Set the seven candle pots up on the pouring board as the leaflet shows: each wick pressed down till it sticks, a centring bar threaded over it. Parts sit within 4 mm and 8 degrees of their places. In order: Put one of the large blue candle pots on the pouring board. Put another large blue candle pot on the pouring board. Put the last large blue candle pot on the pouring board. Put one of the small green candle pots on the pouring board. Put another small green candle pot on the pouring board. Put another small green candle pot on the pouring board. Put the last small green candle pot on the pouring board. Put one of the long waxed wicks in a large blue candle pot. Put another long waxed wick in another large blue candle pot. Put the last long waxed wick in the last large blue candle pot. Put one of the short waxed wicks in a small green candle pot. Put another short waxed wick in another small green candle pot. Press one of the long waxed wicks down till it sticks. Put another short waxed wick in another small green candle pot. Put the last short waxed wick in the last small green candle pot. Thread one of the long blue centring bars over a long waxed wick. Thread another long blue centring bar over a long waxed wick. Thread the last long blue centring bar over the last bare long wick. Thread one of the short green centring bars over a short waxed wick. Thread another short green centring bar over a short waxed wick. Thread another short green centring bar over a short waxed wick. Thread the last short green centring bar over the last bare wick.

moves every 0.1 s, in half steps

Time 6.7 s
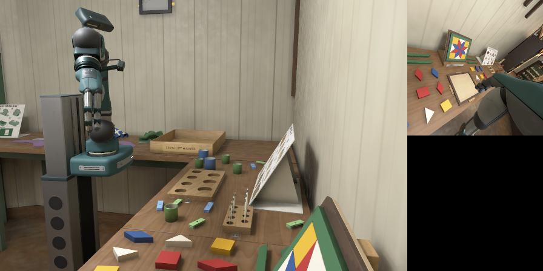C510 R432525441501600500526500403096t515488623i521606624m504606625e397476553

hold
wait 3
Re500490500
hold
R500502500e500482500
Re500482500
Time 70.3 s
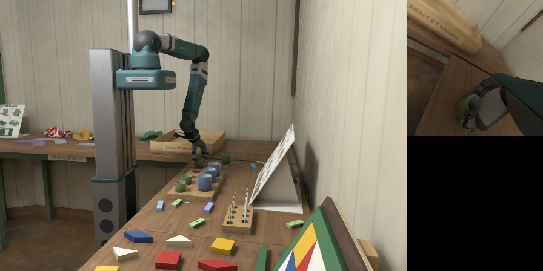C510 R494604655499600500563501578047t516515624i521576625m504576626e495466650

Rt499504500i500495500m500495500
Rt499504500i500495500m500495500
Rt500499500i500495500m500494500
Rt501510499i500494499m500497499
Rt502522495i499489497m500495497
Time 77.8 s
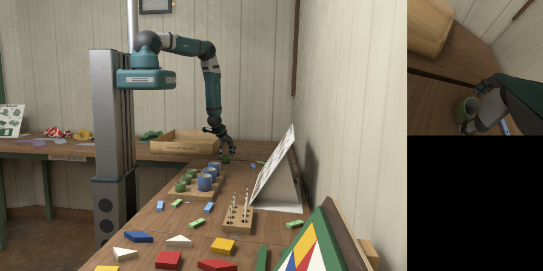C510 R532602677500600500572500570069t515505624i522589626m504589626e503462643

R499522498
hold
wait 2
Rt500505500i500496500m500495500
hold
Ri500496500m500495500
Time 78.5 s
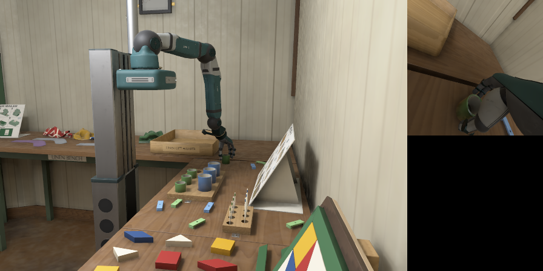C510 R532604677500600500572500570062t515508625i521586626m504585626e502465643

Rt500504500i500495500m500495500
Rt500504500m500495500
Rt500504500i500495500m500494500
Rt500504500i500495500m500494500
Rt500504500i500495500m500494500
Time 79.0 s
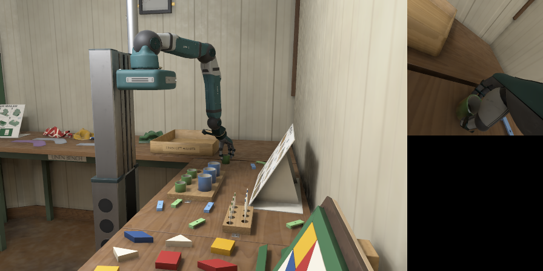C510 R532604677500600500572500570049t515514625i521579626m504577626e502465643

Rt500504500i500495500m500494500
Rt500504500i500495500m500494500
Rt500499500i500494500m500494500
Rt500499500i500494500m500499499
Rt500506499i500497499m500497499
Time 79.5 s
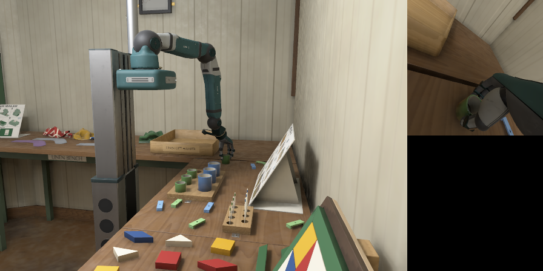C510 R532604677500600500572500570042t515514625i521571626m504570626e502465643

Rt501520497i499492498m500495498
Rt502529493i499486496m501491497
Rt502522496i499488497m501492498
R498484499
R494458494t501521496
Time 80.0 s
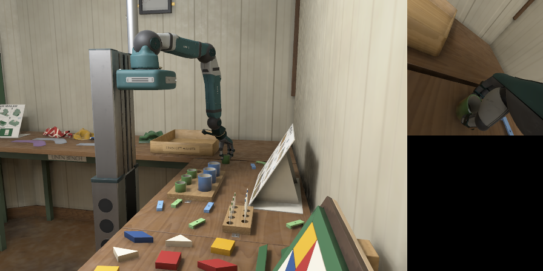C510 R532603677500600500572500570039t515517624i521571625m504571626e503464643

R482444474
R464452444500502500500t501522495i500487497m500492497
R449468422500504500500t501525494i500485496m500491497
R444486413500506500500t502528493i499484495m500490496
R441496411499506502500t502529492i499483495m500489496
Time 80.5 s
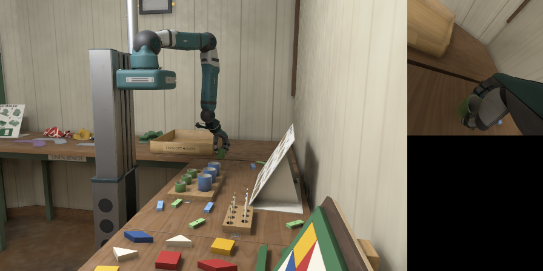C510 R522593663500600501574499568038t515517624i522571625m504570626e504452641

R441500411499508502500
R443500411500508500500
R443502409500508500500
R441502409500510500500
R441500411500512500500
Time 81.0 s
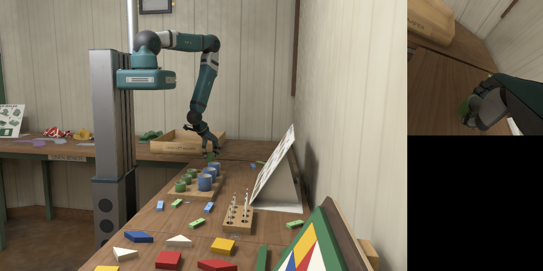C510 R507593640500600500579500562038t515518624i522571625m503570625e508456636

R443502411498512501500
R443504411498514501500
R449510422500514500500
R459518435500514500500
R474518458500510500500
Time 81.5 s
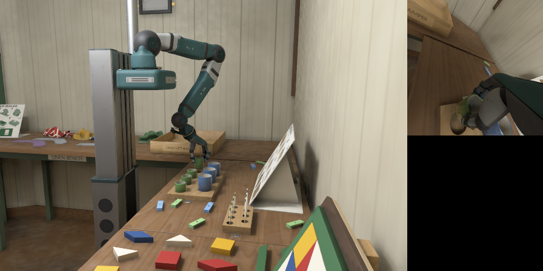C510 R493595620500600500585500552038t515518624i522571625m503570625e514469628

R490510480
R498502494
hold
hold
R499508498
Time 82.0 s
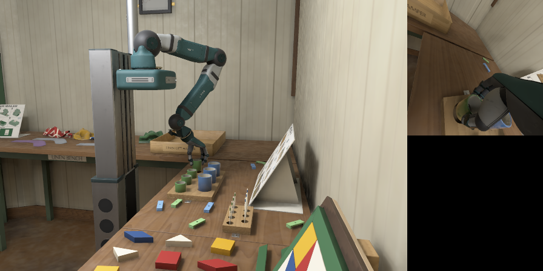C510 R492596617500600500586500550038t515518624i522571625m503570625e515472626

R498516499
R498520499
R499518498
R499518498
R500518500
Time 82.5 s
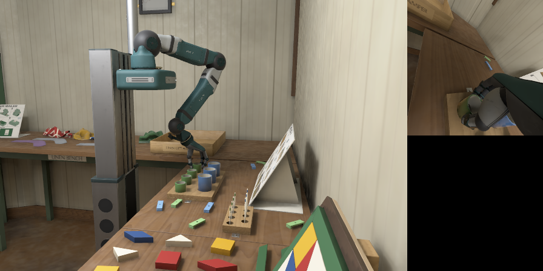C510 R492601617500600500586500550038t515518624i522571625m503570625e514477625

R500512500
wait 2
Rt501522495i499487497m501492498
Rt500508499i500496499m500497499
Rt500499500i500501500m500501500
Rt500497500i500503500m500503500
Rt500496500i500505500m500505500
Rt500486500i500517500m500519500
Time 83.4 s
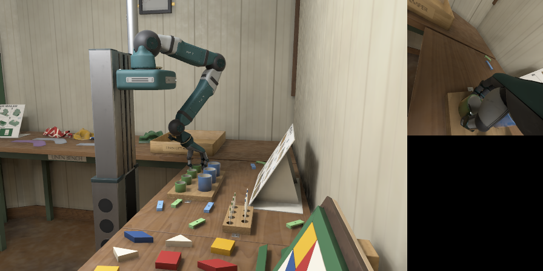C510 R492602617500600500586500550045t515514624i522574625m503574625e514478625

Rt500489500i500515500m500515500
Rt500494500i499509500
hold
Rt500501500m501500500
R500496500
R500480500
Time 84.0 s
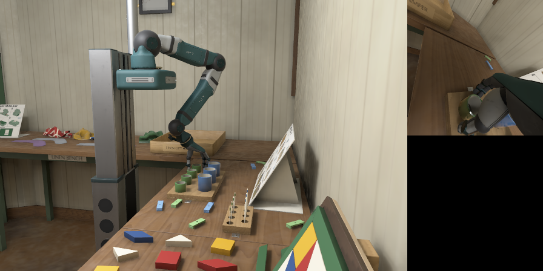C510 R492602617500600500586500550069t515505624i521588625m504588626e514478625

R500464500
R500452500
R500454500
R500470500
hold
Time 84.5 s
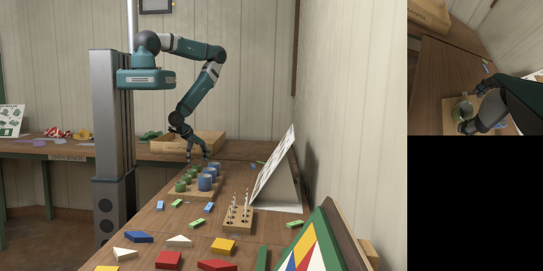C510 R492592617500600500586500550069t515505624i521588625m504588626e515469626

hold
hold
Ri500501500m500499500
Rt500496501i498505501m500487496
Rt500490500i496511500m500465480
Rt500486499i495514498m501461462
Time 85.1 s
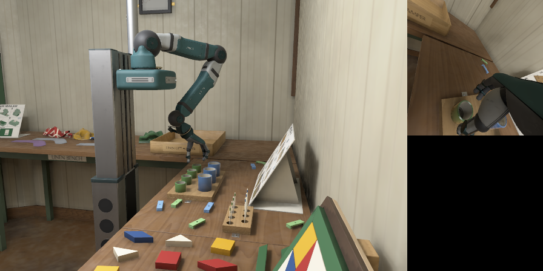C510 R492592617500600500586500550068t515500625i519595626m504570619e515469626

Rt500488498i496511497m502473460
Ri498506498
hold
Rm501499494
Rm500500495
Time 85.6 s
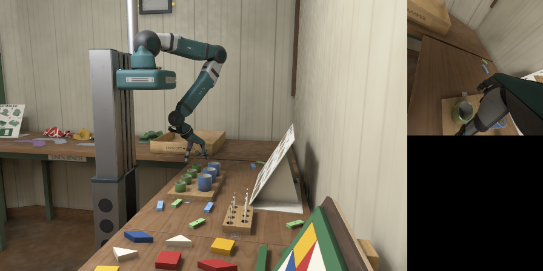C510 R492592617500600500586500550071t515488623i515606623m506543578e515469626

hold
hold
hold
hold
R507470488500506500500t501513501i500485502
R515444474500514500500t501516500i500481498
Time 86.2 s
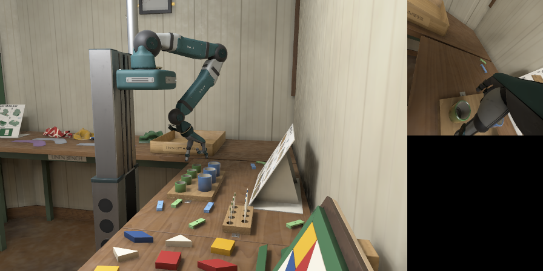C510 R493588616500600500588500548059t515496624i515596625m506544574e516467625

R526442454500524500500t500515497i500485495
R535460435500534500500t500511491i501486483
R540478425500538500500t500512484i501489486
R541492423500540500500t501510486i501490490
R542498420500540500500t501511491i501491497
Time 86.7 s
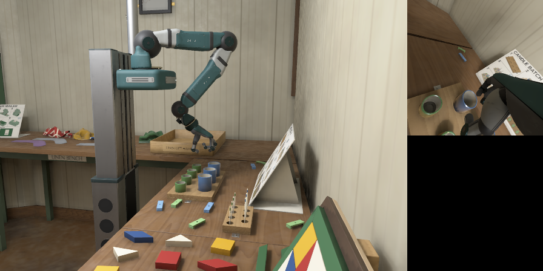C510 R501581599500600501598500519027t516516608i516574608m506544574e525457603

R545498415500540500500t501510497i502488500
R548500410498538501500t501512499i501490500
R550500405498538501500i501495500
R553500400498538501500i500498500
R552498396499536498500t500499500i500499500
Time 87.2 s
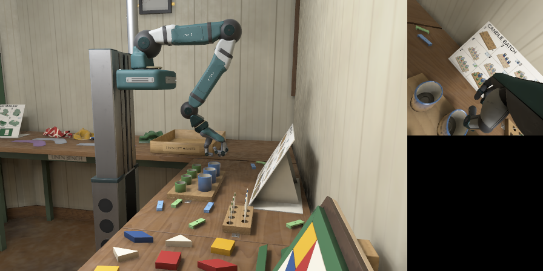C510 R514581576499600500599501484009t517530606i518564608m506544574e526450573

R554498396499534498500t500499499i501494498m500500499
R554498396500530500500t500499500i500499500m501500500
R553500394498528501500t500504498i500496498m500500499
R553500394498524501500t501512496i501491496m500500497
R553498394498522501500t500502500i500499500m500500501
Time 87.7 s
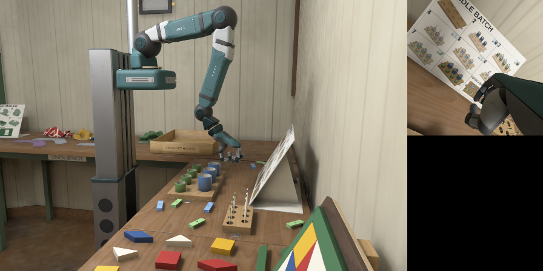C510 R529581550500600500592500460000t518536604i519556605m506543572e519443552

R552498396500520500500t500498502i499505502m500500502
R552498396500520500500
R552500396500518500500
R554500396498516499500
R552500396498514499500
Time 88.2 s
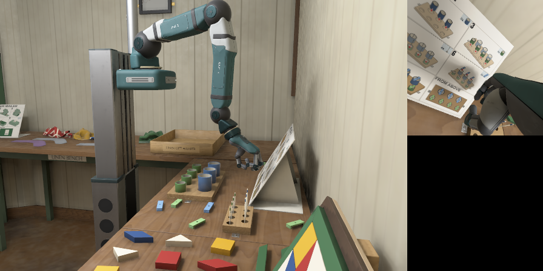C510 R543581524500600500584500446006t518532606i518562607m506543574e512440540

R552498396498512501500
R553498398500512500500
R554502398500512500500
R549510401500510500500
R540522419498506499500
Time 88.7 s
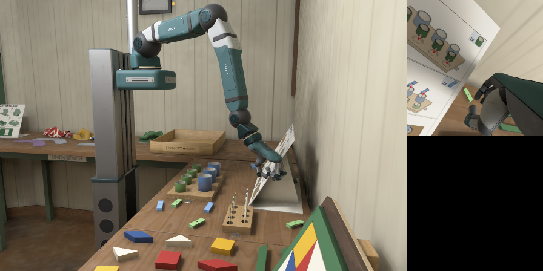C510 R556582498499600501578501438006t518531606i518562607m506543574e508445532

R529532443498504499500
R514524471
hold
R499500498
hold
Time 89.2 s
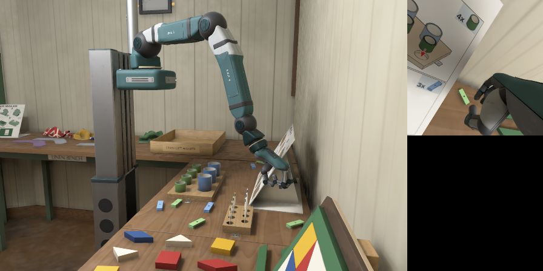C510 R559586493500600500578500437006t518531606i518562607m506543574e507452530

B499500500
B490500500
B475500500
B460500500
B453500500
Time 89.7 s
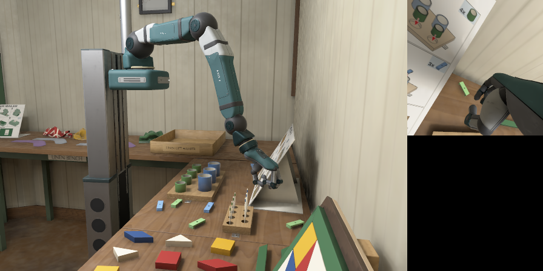C510 R548586494500600500578500437006t518531606i518562607m506543574e499453531

B455500500
B467500500
B484500500
hold
hold
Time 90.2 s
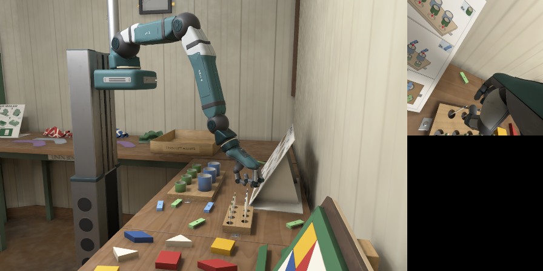C510 R536586496500600500578500437006t518531606i518562607m506543574e485453533

hold
hold
R496516507
R495534512
R497538511
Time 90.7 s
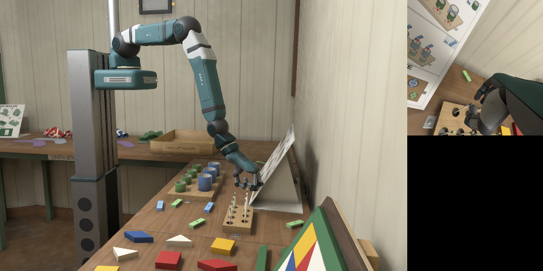C510 R536591497500600500578500437006t518531606i518562607m506543574e485455533

R499528504
R498516501
hold
hold
hold
R504500499
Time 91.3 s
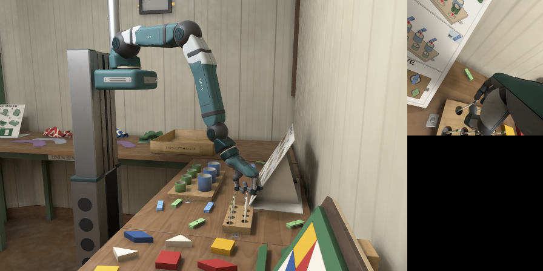C510 R536594498500600500578500437006t518531606i518562607m506543574e486459533

hold
R504500499
hold
hold
hold
Rt500505500i501495500
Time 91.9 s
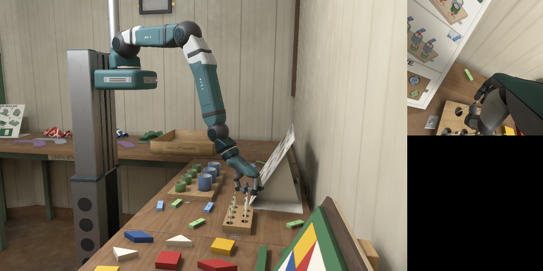C510 R536594497500600500578500437006t518532606i518562607m506543574e486459533

hold
Ri500495500
Ri500495500
Rt500501500i500495500
Rt500496500i501495500
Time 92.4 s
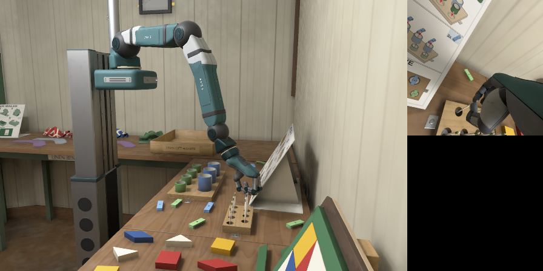C510 R536594497500600500578500437000t518537606i519554608m506543574e486459533

Rt500499500i500499500
Rt500502499i500498499m500500498
Rt500504500i500498500m500501500
Rt500504500
Rt500500499m500500501
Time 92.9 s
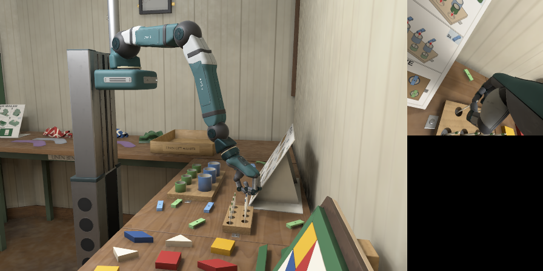C510 R536594497500600500578500437000t518538606i519552608m506544574e486459533

R501500502500500500500t501502499i501497498m500500498
Rt501502498i501496497m500500497
R500500500t501504498i501496497m500500497
Ri500497498m500500497
Rt500504499m500500497
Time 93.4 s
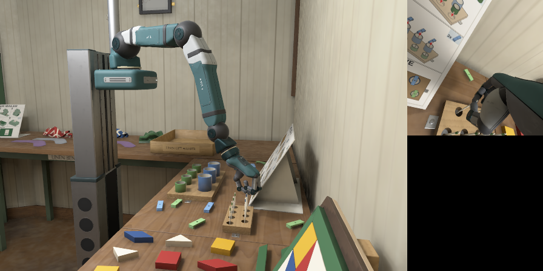C510 R536594497500600500578500437000t518537606i519551607m506544570e486459533

Rm500500497
R500490500t500503499m500500497
R500474500t500501500i500498500m500500497
R500454500m500500499
R500438500m500500501
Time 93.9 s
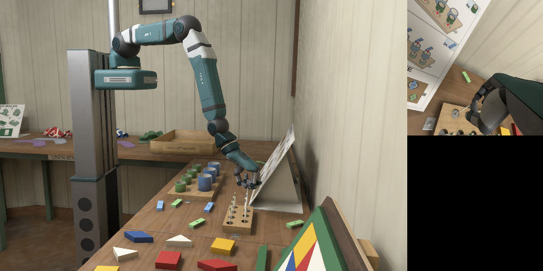C510 R536587497500600500578500437000t518537606i519551608m507544566e486454533

R499424509500498500500t500502499
R495410525500496500500
R489418552500492500500
R481444583500488500500t501503499i501497498
R476472606500486500500
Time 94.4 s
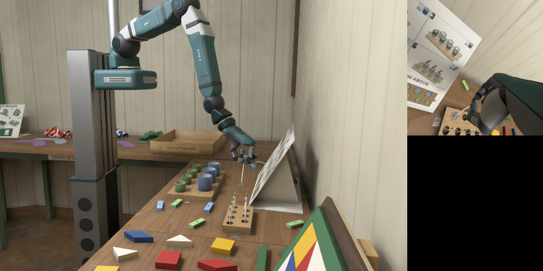C510 R533569510501600499582499442000t518537606i519551608m507544567e485434538

R476490614500484500500t501504498i501496497m500500499
R477498616500482500500m500500498
R477502616499480498500
R475502618499480498500m500501498
R475502618500478500500
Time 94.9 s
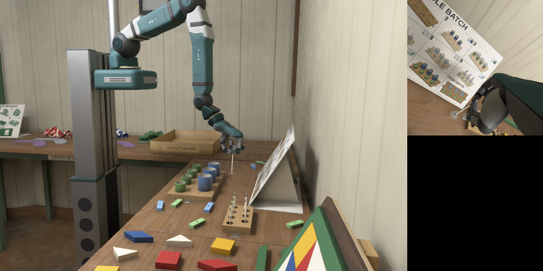C510 R527568539503600499590497457000t518538606i520551607m507545565e490429551

R477500618500476500500
R477500618499476498500
R477500618501474498500
R475502618501472498500
R475502618502470499500
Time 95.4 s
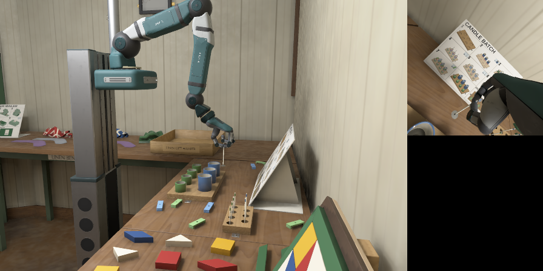C510 R520568568504600499598495479000t518538606i520551607m507545564e496429567

R475502618502470499500
R475502618501468498500
R475502618501468498500
R478508607501470498500
R481516589502474499500
